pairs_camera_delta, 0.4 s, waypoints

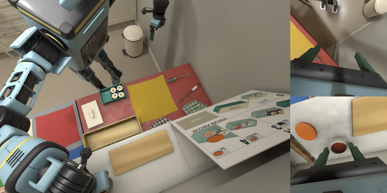R -152 305 475, 5 55 83, 93 -33 16, 64. L 70 -420 925, -4 34 94, 45 -83 32, 110. Base. Camera 964, 4 -33 -94

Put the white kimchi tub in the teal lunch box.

R: position x=+0 y=+5 z=+12 rotation rx=+0.0 ry=+0.1 rz=-0.1 | L: position x=+0 y=+0 z=+0 | base forward=+0 left=+0 turn_left=+0.0
